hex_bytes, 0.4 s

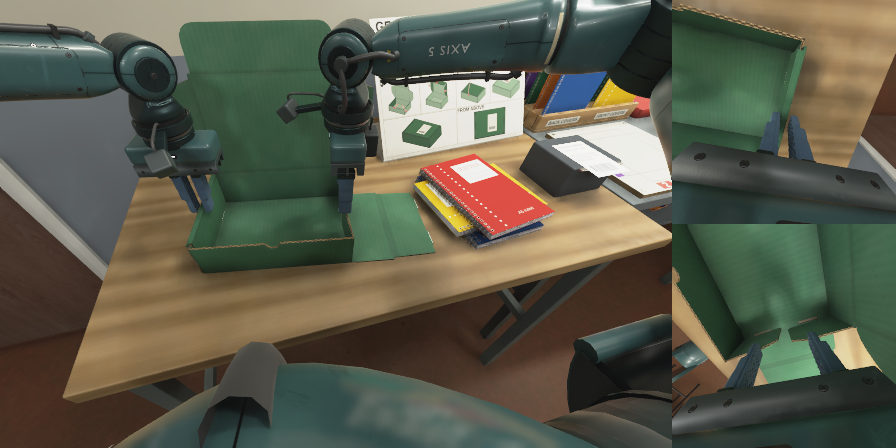R 14 309 374, -1 100 0, -2 0 100, 65. L -227 317 352, -1 100 0, -100 -1 -9, 13. Base. Head -14 46. Camera 396, 0 72 69, 100 0 0

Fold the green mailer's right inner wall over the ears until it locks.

6FA81F7627F38114A793D80482F87F73980B7FDFFF800800800800800
